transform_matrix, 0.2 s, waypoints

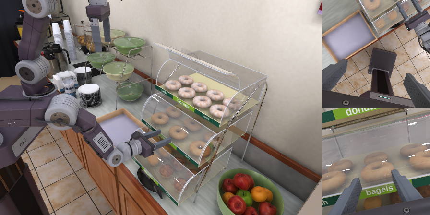R 649 98 1206, 70 70 -16, 71 -71 0, 60. L 388 186 1589, 0 0 -100, 0 -100 0, 110. Camera 683 -649 1866, -5 83 -56, 100 9 3
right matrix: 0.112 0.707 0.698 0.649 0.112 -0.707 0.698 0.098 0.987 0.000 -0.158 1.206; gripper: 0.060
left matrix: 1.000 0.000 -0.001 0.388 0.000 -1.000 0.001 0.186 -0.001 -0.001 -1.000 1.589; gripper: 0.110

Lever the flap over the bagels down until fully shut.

right matrix: 0.125 0.707 0.696 0.655 0.123 -0.707 0.696 0.105 0.984 -0.002 -0.176 1.196; gripper: 0.051
left matrix: 1.000 0.000 -0.001 0.387 0.000 -1.000 0.000 0.186 -0.001 0.000 -1.000 1.589
